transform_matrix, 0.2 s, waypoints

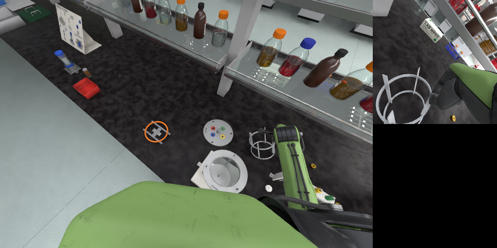R 451 -406 990, -11 -20 -97, 86 -50 0, 0, tips 16 40 124, 18 52 125, 6 45 63, -10 44 56. Base. Camera 115 8 1652, 48 6 -87, 13 -99 0
matrix: 0.489 0.865 -0.115 0.451 0.843 -0.502 -0.195 -0.406 -0.226 -0.001 -0.974 0.990; gripper: 0.000; thumb: 0.016 0.040 0.124; index: 0.018 0.052 0.125; middle: 0.006 0.045 0.063; ring: -0.010 0.044 0.056
base: 0.000 0.000 0.000

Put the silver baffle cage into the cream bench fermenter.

matrix: 0.492 0.865 -0.101 0.460 0.849 -0.502 -0.167 -0.391 -0.195 -0.004 -0.981 0.999; thumb: 0.016 0.050 0.120; index: 0.019 0.041 0.120
